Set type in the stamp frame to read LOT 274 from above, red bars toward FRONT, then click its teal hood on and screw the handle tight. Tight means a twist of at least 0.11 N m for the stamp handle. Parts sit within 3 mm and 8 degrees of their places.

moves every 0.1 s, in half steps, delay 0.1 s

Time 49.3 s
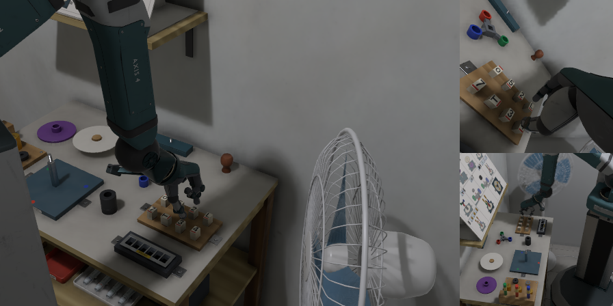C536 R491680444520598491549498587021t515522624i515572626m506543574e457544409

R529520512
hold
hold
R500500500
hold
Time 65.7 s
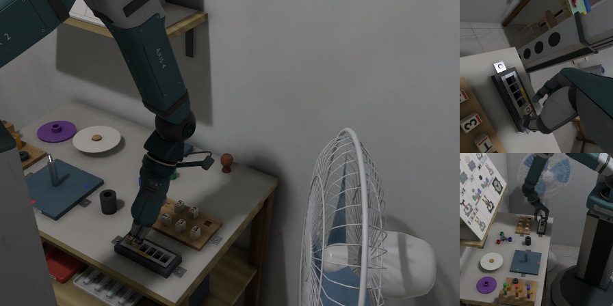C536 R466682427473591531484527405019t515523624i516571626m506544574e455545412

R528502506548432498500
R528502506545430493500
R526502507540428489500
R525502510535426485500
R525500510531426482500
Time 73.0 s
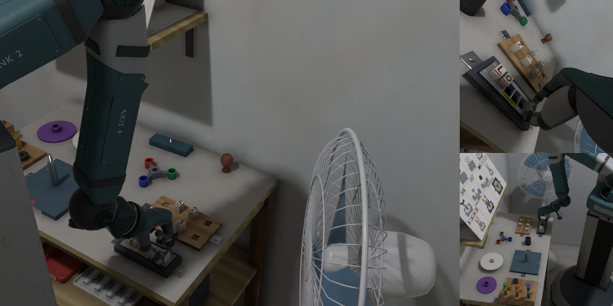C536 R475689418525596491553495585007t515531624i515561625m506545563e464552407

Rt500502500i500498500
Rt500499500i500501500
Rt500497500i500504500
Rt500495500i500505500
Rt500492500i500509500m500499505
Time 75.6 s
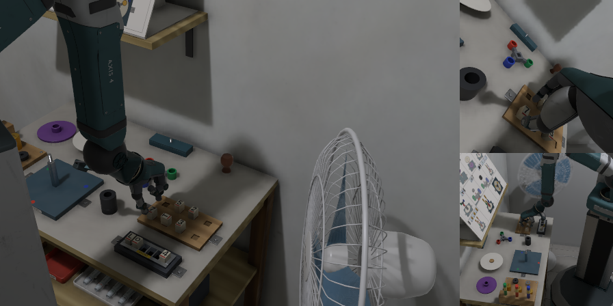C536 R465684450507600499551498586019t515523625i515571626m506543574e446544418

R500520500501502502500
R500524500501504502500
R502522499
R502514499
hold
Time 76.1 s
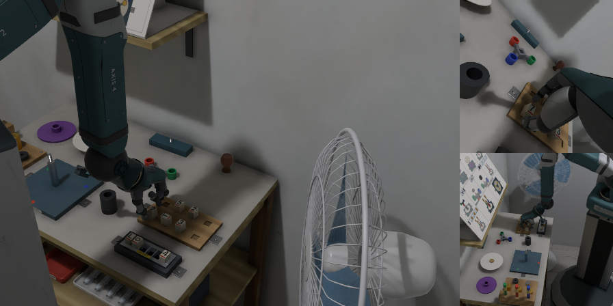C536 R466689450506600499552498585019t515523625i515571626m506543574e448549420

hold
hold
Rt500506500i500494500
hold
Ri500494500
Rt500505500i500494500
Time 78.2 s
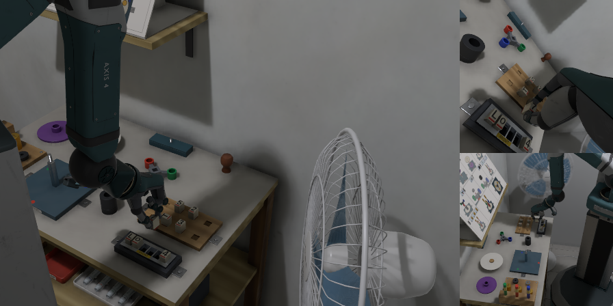C536 R470678427518598492550497586006t515531624i515561626m507544566e454539409

R509534454
R505536482t500509498m500501498
R502524496
hold
R502502499
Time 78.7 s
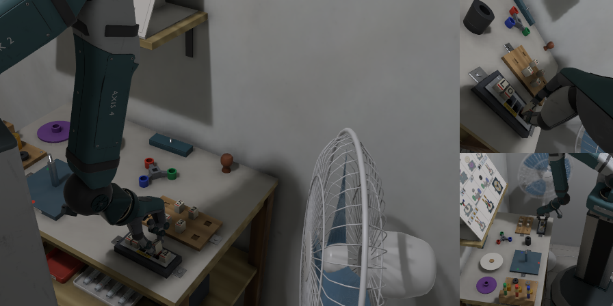C536 R471685421522597490550497586007t515531624i516561626m507545563e459546409

hold
hold
hold
R499504498506504498500
R499506498510508496500
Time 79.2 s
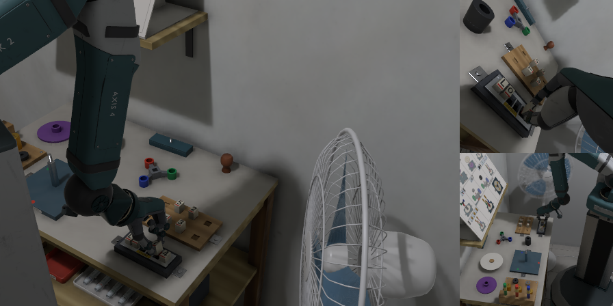C536 R471685421522597491551496586007t515531624i516561626m507545563e459547409

R501510497508506497500
R501510497
R501510497
R502510499t502509498i501491497
hold
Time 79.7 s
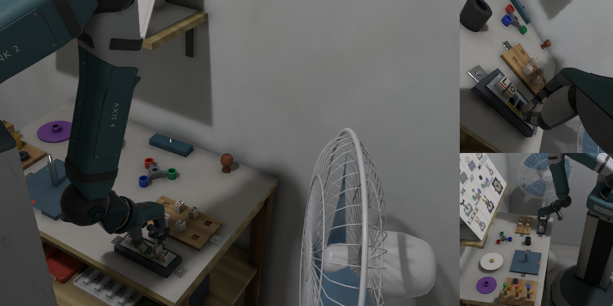C536 R471687420523597494553493584007t515531624i516561626m507545563e461551410

hold
hold
R500504500497498499500
R501508502496496500500
hold
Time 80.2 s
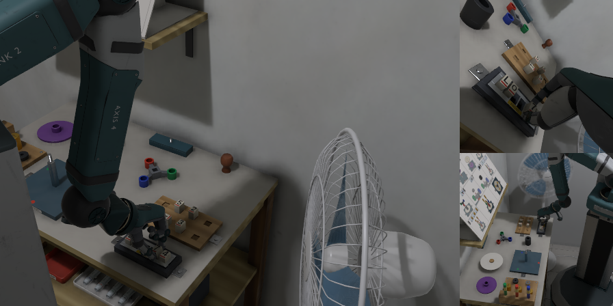C536 R472689420523597493552494585007t515530625i516561626m507545563e461552410

R499504503
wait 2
Rt501508498i501494498
Rt500503499i500498499
Rt500499500i500501500
Rt500497500i500503500
Rt501495500i500505500
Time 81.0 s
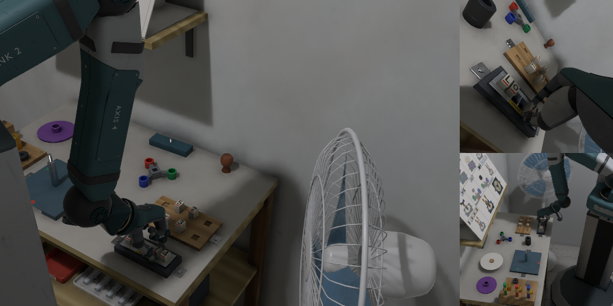C536 R472689420523597493552494585009t515529625i515562625m507545563e461552410

R500502500t501491500i500511500m500499505
Rt501491500i500508500m500499504
Rt501492500i500505500m500498508
Rt500499500m500500506
Rt500502500i500499500m499500506
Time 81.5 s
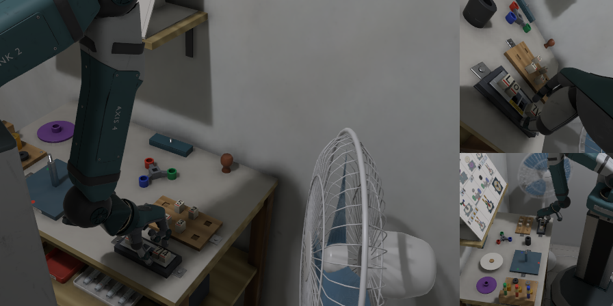C536 R471689420523597492552494585022t515519624i515571625m507543570e461552410

R500496500t500503500
R500480500t500503500
R503466505m500500501
R517464530501498502500
R532472558500498504500
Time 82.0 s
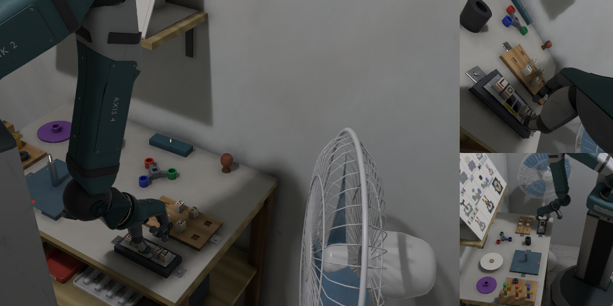C536 R473684423523597493551494586018t516523625i516570625m506543573e459546409

R543484579502498506500
R547494589500498507500
R549498592500498507500
R548500590502500506500
R537508574
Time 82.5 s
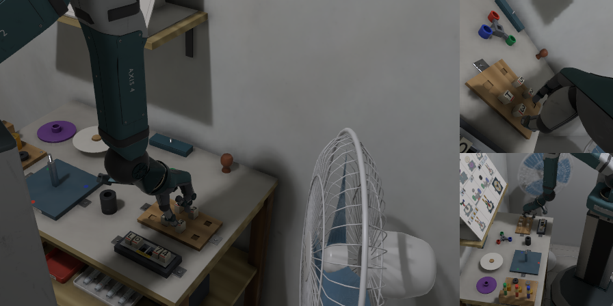C536 R485682444517598493551497586018t516523625i516570625m506543574e455543411

R526514552502500503500
R513512527
hold
R498500501500500500500
hold
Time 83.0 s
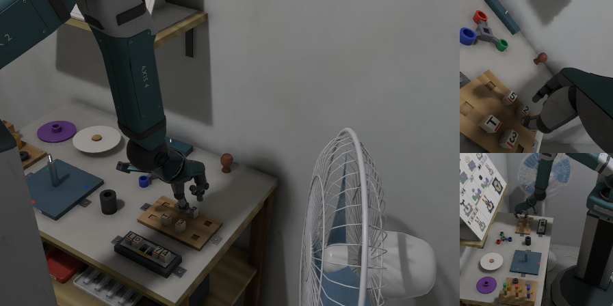C536 R488684451516599493551498586018t516523625i516570625m506543574e455547413

hold
R500510500
R500520500
R502526499
R502522499
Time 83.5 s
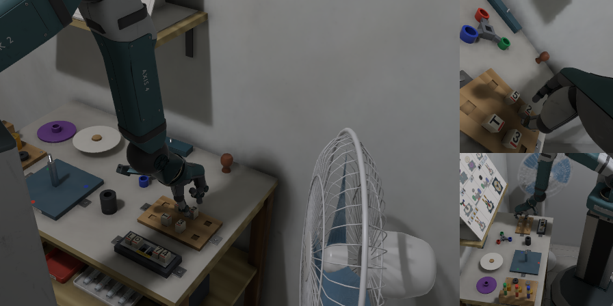C536 R488688451515599493551498586018t516523625i516570625m506543574e456550414

R499514498
hold
hold
hold
Rt499505500i499495500
hold
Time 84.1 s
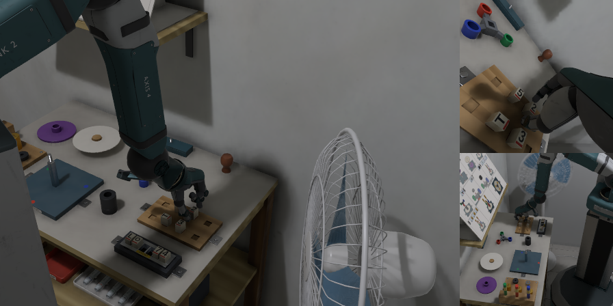C536 R488689451516599493551498586017t516524625i515570625m506543574e456551415

Rt500505500i500495500
Rt500505500i500494500
Rt500505500i501494500
Ri501494500
Rt500501499i500498499
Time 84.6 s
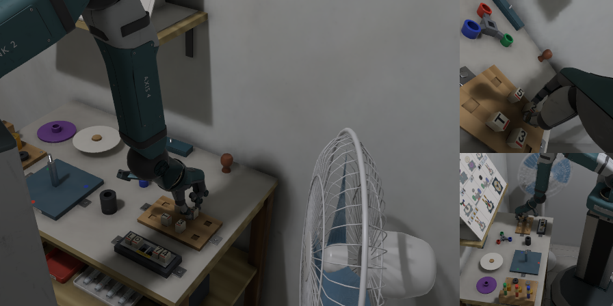C536 R488689451516599493551498586007t515530625i516563626m506543574e456551414

Rt500505498i500494498m500501499
Rt501509497i501492497m500500497
hold
R500490500t501508498m500500497
R500472500m500500497
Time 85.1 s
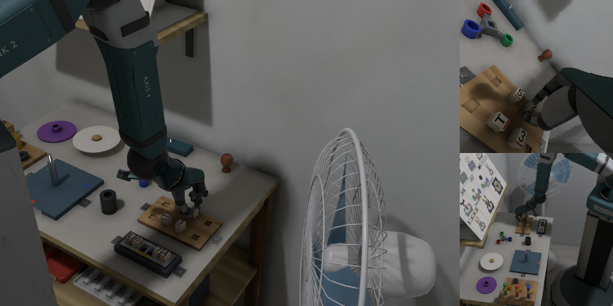C536 R488689451516599493551498586006t515531624i516561625m506543571e456551414

R495454492m500500497
R482442476m500500497
R467452452499500498500
R453474433m500500497
R444494419498500497500
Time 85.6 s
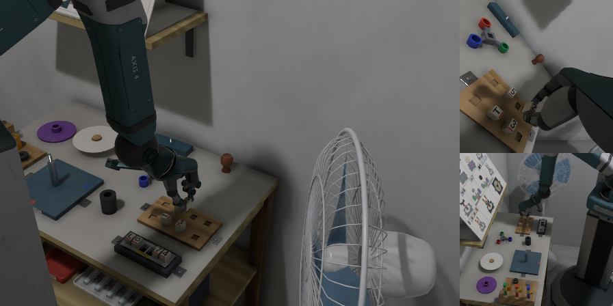C536 R482678442517598493551497586007t515531624i516561625m506544567e453539410

R441500414496498498500
R443506418496500498500m500501497
R448512426
R462522444499500498500
R482532471
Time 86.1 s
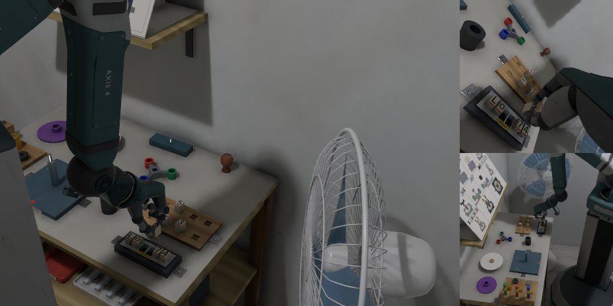C536 R469679425519598492551498586007t515531624i516561625m506545563e454539408

R495532492
R500522500
hold
R502502499
hold
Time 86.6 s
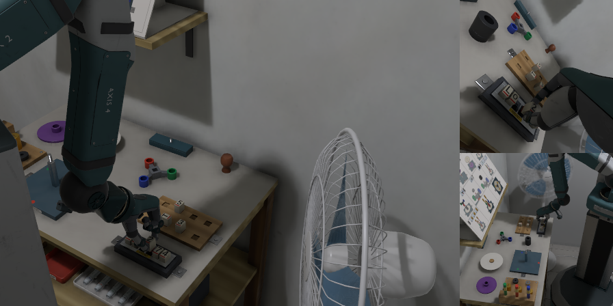C536 R468685422519598492551498586007t515531624i516561625m506545563e457546410

hold
hold
R500504500501502502500
R500508500503504501500
R500512500503504501500
R500510500
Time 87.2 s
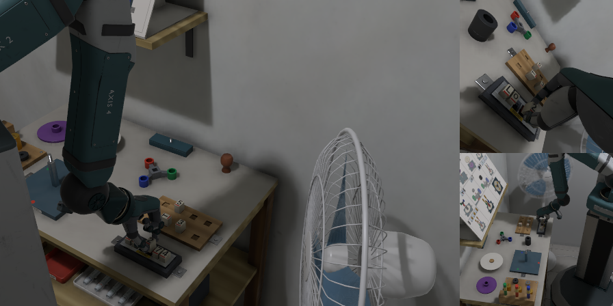C536 R468686422518598492552497585007t515531624i516561625m506545563e458548411

R502510499
R502510499
R500508500
hold
hold
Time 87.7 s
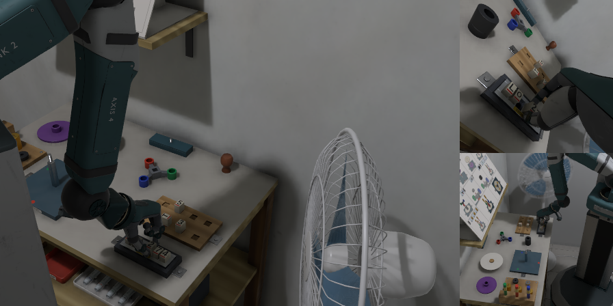C536 R468688422518598492552497585007t515531624i516561625m506545563e459550412

hold
R500502500498500501500
R500506500
hold
hold
R500502500
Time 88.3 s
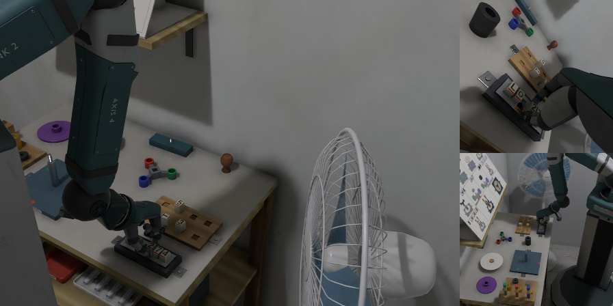C536 R468689422518598492552498585007t515531624i516561625m506545563e459550412

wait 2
Rt501504499i500497499
Rt500501500i500499500
Rt500498500i500502500
Rt500497500i500503500
hold
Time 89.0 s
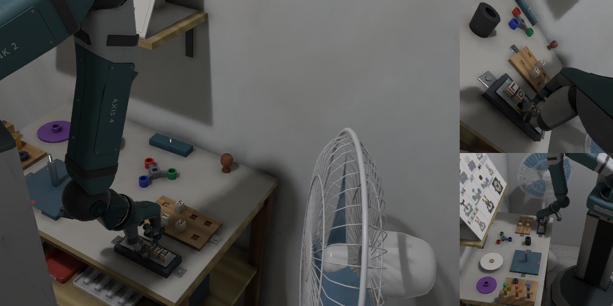C536 R468689422518598492552497585010t515528624i516562625m506545563e459551412

hold
R500492500t500501500
R500474500t500501500i500502501
R505464518497500507500i500502500m500500502
R514466548492500514500t500499500m500500504
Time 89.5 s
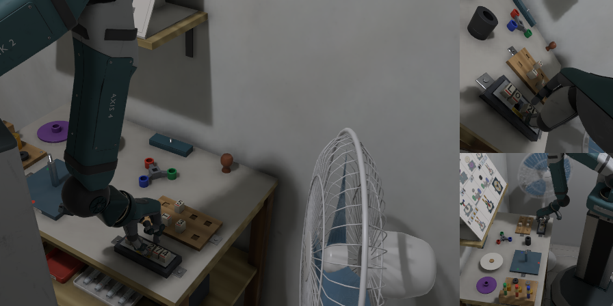C536 R468685423516598491552499585012t515528624i516565625m506545563e457545410

R522478579488500522500t500499500m500499504
R525492595486500526500m500499507
R524502589484502524500m500500505
R518512569487502517500m500501504
R509514544493502511500m500500502
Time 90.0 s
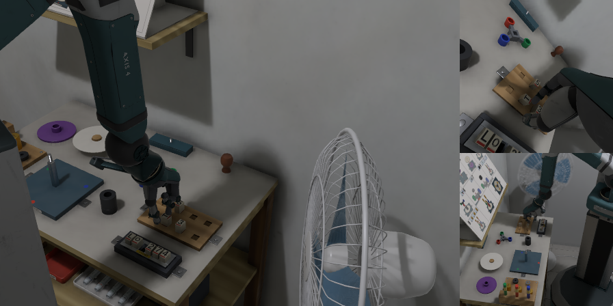C536 R473683443498598480551519584012t515527624i516566625m506544571e451540413

Rm500500502
R499502506m500500502
R498500501500500500500m500500502
hold
R500500500
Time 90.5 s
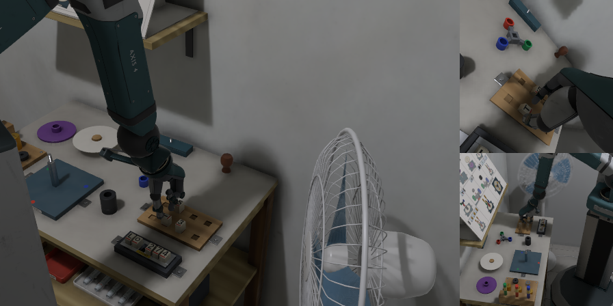C536 R474685445495598478552521583012t515527624i516566625m507544574e450542414

R500506500
R500516500
R500524500500498500500
R500524500
R500518500
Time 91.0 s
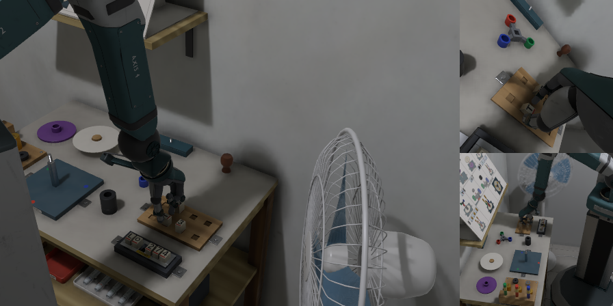C536 R474689445496597478551521583012t515527624i516566625m507544574e451545415

hold
hold
hold
Rt500505500i500497500
hold
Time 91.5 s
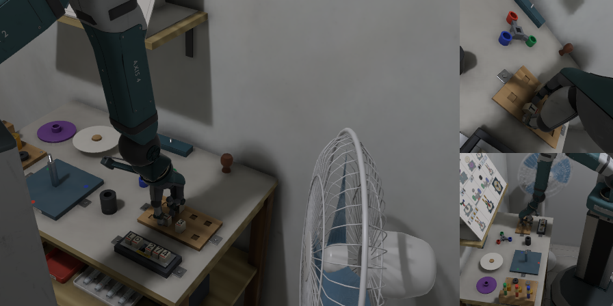C536 R474690445496597478551521583011t515528624i516566625m507544574e452546416

hold
Rt500504500i500497500
Rt500504500i500497500
Ri500497500
Rt500504500i500496500
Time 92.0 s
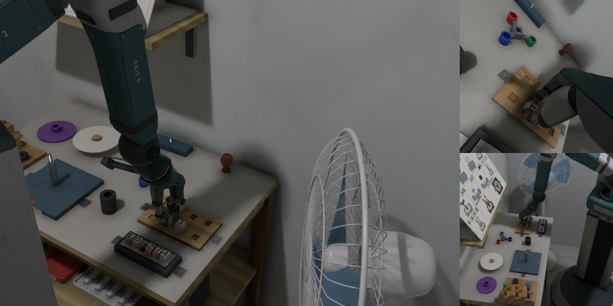C536 R474690445496597478551521583003t515534624i516562625m507544574e452546416

Rt500502499i500499499
Rt500505498i500495498m500500499
Rt500509497i501491497m500500497
R502492499499504503500t501509497
R503474501500514507500m500500497
R503468505501532516500t501509497m500500497
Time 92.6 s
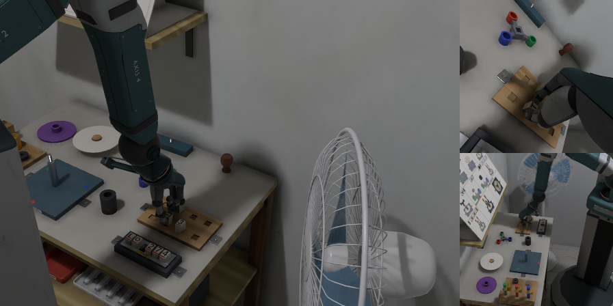C536 R474689445494597478552522582001t515536624i516560625m507544571e451544415

R504478510501554528500m500500497
R505492511498572534500m500500497
R505500511495578537500
R504502510493580533500m500500497
R504504510492580531500
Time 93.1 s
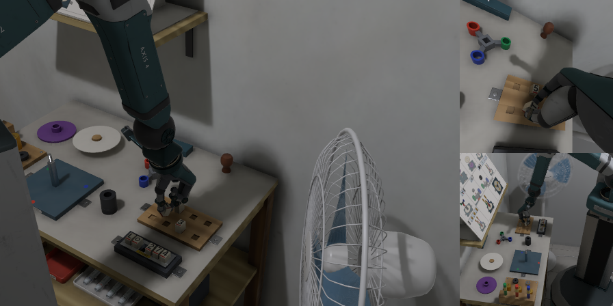C536 R473685448460591489580540545001t515536624i516560625m507544567e452544414

R501504509489582528500
R501506509487582525500i502491497m500500497
R499506510483580522500
R498510511481580519500
R496514509482564513500
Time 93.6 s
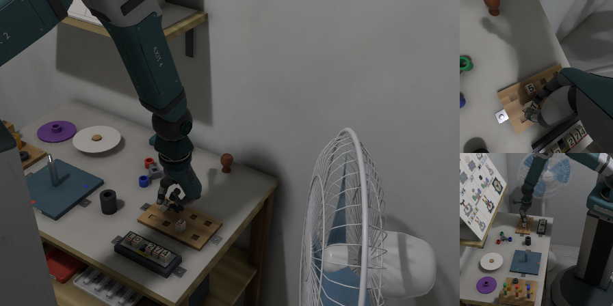C536 R473686452442580516577560479001t515536624i516560625m507544563e453548416

R498518504490536506500
R498516501497514502500
R500508500
R500504500500500500500
hold
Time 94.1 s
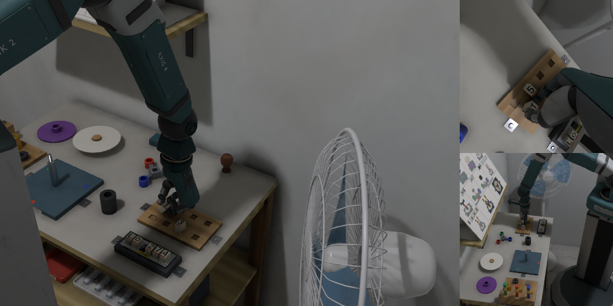C536 R473689453444579525567561458001t515536624i516560625m507544563e454552417

R500500500
Rt500504499i500496499
Rt500501500i500501500
Rt500498500i500502500
Rt500498500i500502500
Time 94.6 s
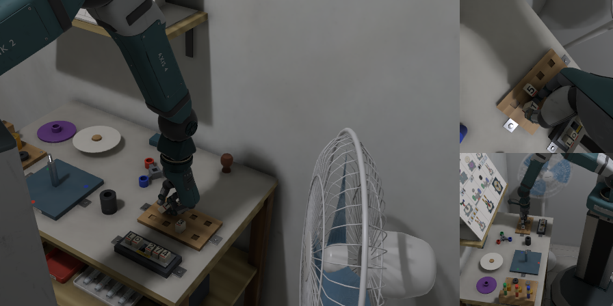C536 R473689453444579525567561458002t515535624i516562625m507544563e454552417

hold
Rt500499500
R500498500t500498500m500500503
R498494501t500497500m500500506
R498490504t500497500i499501500m500499508
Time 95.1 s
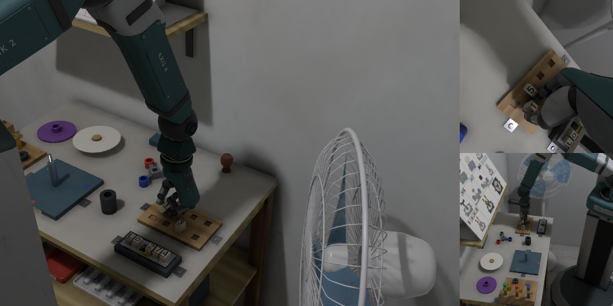C536 R473689453444579525567561458006t515533624i516563625m507544564e454551417

R498488504t500497500
R498488504500498500500m499500505
R499490503m499500502
R501482502500498500500m500500502
R504468500502496499500m500500502
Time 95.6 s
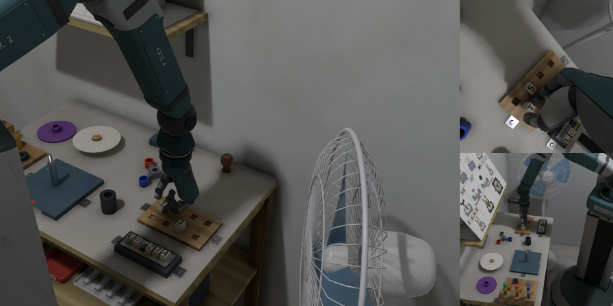C536 R472686454444579525567561459009t515530624i515564625m506543572e453549416

R503462498508480495500
R500472500519454485500m500501501
R495486503524432478500
R494496506522424472500
R493500507520426468500
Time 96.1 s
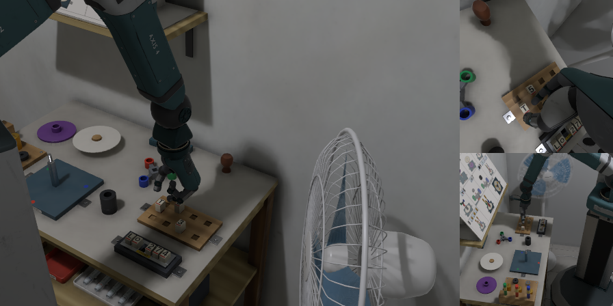C536 R472680454445582517581557486009t515530624i515564625m506543574e451542414

R490502506518426465500
R487502506516428462500
R487502506512428459500
R486502504510430456500
R486504504509432454500
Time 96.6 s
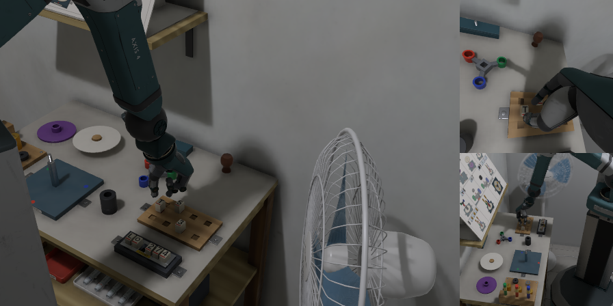C536 R471681455471596499580525555009t515530624i515564625m507544574e448540415

R485508502508436452500
R486512504504444455500
R489512502503460467500
R494508502501482483500
hold
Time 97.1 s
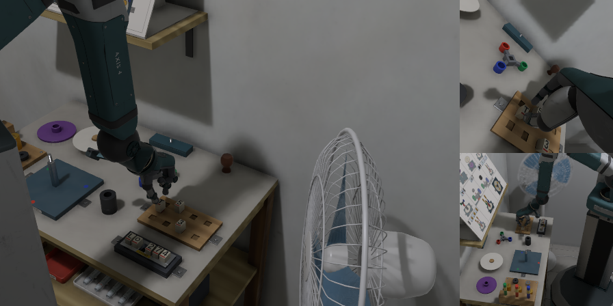C536 R470683455508600498550498587009t515530624i515564625m507544574e446544418

R498500501500500500500
hold
R500500500t500494500i500506500
hold
hold
hold
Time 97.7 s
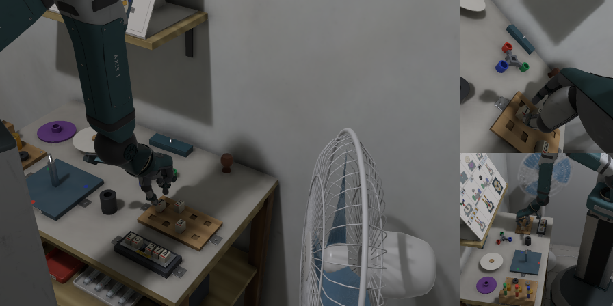C536 R469683455508600498549497587016t515525624i515569625m506544574e446544418

R500506500
R500516500
R500524500501502502500t500499501
R500524500
R499518498
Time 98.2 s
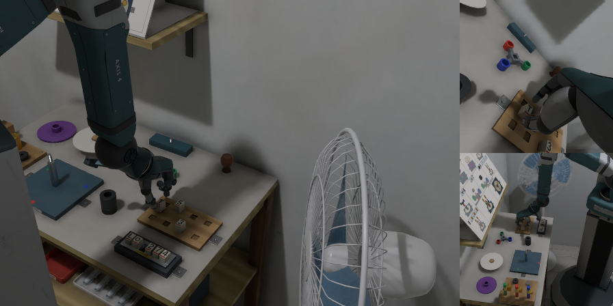C536 R469686455508600498550498587019t515523624i515570625m506544574e448548420

hold
R500502500
hold
hold
Rt501506500i500496500
hold
